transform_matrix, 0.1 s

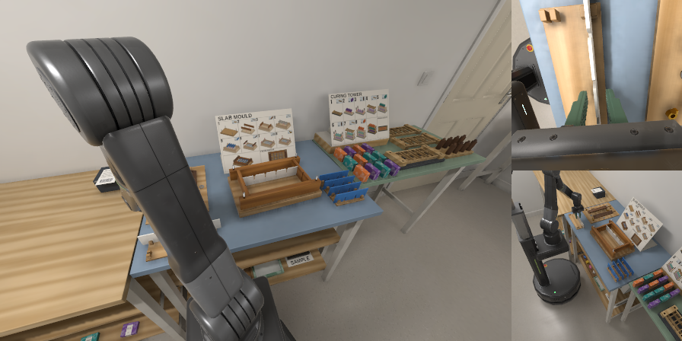R 372 135 898, 0 0 -100, 100 0 0, 27. Base. Camera -86 -21 1490, 76 -20 -62, -26 -97 0
matrix: -0.003 1.000 -0.002 0.372 1.000 0.003 -0.003 0.135 -0.003 -0.002 -1.000 0.898; gripper: 0.027
base: 0.000 0.000 0.000

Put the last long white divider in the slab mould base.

matrix: -0.004 1.000 0.000 0.372 1.000 0.004 -0.002 0.136 -0.002 0.000 -1.000 0.893
